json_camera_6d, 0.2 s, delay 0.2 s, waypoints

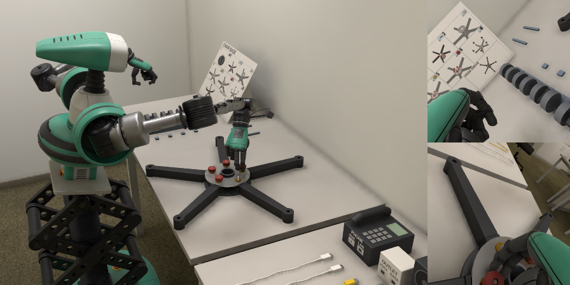R 103 81 1763, 4 89 46, -26 45 -85, 25, tips 15 27 124, 24 68 125, 6 66 125, -10 43 56, -22 42 51. L -311 -257 2184, 4 88 47, -99 9 -8, 21, tips 17 -22 107, 17 -72 108, 7 -44 75, -9 -40 66, -22 -39 60. Base. Camera 954, -3 -89 -46
{"right": {"position": [0.103, 0.081, 1.763], "rotation": [0.965, 0.082, -0.248, -0.258, 0.451, -0.854], "gripper": 0.025, "thumb": [0.015, 0.027, 0.124], "index": [0.024, 0.068, 0.125], "middle": [0.006, 0.066, 0.125], "ring": [-0.010, 0.043, 0.056], "little": [-0.022, 0.042, 0.051]}, "left": {"position": [-0.311, -0.257, 2.184], "rotation": [0.115, 0.467, -0.877, -0.993, 0.089, -0.083], "gripper": 0.021, "thumb": [0.017, -0.022, 0.107], "index": [0.017, -0.072, 0.108], "middle": [0.007, -0.044, 0.075], "ring": [-0.009, -0.040, 0.066], "little": [-0.022, -0.039, 0.060]}, "base": [0.000, 0.000, 0.000]}

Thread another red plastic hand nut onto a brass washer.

{"right": {"position": [0.103, 0.080, 1.764], "rotation": [0.969, 0.081, -0.234, -0.245, 0.450, -0.859], "gripper": 0.035, "thumb": [0.015, 0.022, 0.124], "index": [0.024, 0.072, 0.125], "middle": [0.006, 0.072, 0.125], "ring": [-0.010, 0.040, 0.063], "little": [-0.021, 0.040, 0.056]}, "left": {"position": [-0.311, -0.258, 2.184], "rotation": [0.118, 0.466, -0.877, -0.992, 0.086, -0.087], "gripper": 0.021, "thumb": [0.016, -0.022, 0.107], "index": [0.017, -0.071, 0.108], "middle": [0.007, -0.044, 0.074], "ring": [-0.010, -0.039, 0.064], "little": [-0.021, -0.039, 0.059]}, "base": [0.000, 0.000, 0.000]}
